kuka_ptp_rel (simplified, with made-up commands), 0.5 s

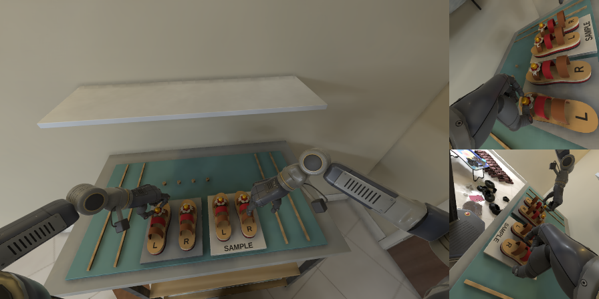R joints 51 71 -90 99 101 -71 -57, 399 -100 139, 0 0 -100, -17 99 0, 43, tips 15 7 125, 15 87 125, 7 43 74, -10 40 66, -22 39 59. L joints 87 75 -110 109 84 -39 -25, 413 259 87, 4 -3 -100, -74 67 -5, 12, tips 17 -28 106, 18 -65 108, 7 -43 74, -10 -40 66, -22 -39 59. Torso joints 603. Base. Camera 116 5 670, 73 4 -68, 5 -100 0

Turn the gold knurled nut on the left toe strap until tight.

R: GRIP(42.7)
L: PTP_REL {A1 1.50, A2 -0.54, A3 -1.86, A4 2.59, A5 -10.63, A6 2.55, A7 14.20}
L: GRIP(4.4)
L: SET_thumb({thumb_x 0.0, thumb_y -1.5, thumb_z 0.1})
L: SET_index({index_x 0.4, index_y 4.2, index_z -0.7})
